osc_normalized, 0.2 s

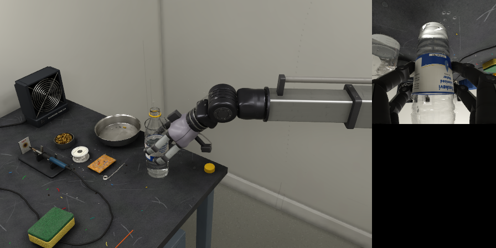R 320 954 104, 32 64 -70, -90 44 -1, 49, tips 19 -34 146, 18 31 146, -18 27 145, -18 -30 146. Camera -490 1025 745, 81 -15 -57, -19 -98 0

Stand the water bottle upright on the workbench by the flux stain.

[0.001, 0.003, -0.074, 0.000, 0.000, 0.000, 0.45, 0.000, 0.000, 0.000, 0.000, 0.000, 0.000, 0.000, 0.000, 0.000, 0.000, 0.000, 0.000]
